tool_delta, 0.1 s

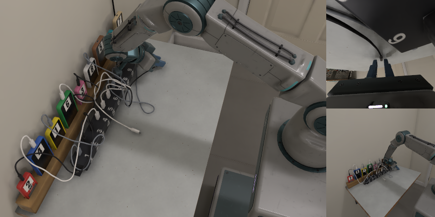R -18 868 829, 57 71 41, -58 0 81, 19. Base. Camera 891, 0 81 58, 100 1 0

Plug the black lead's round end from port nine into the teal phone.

R502500501500500500500 B500500500
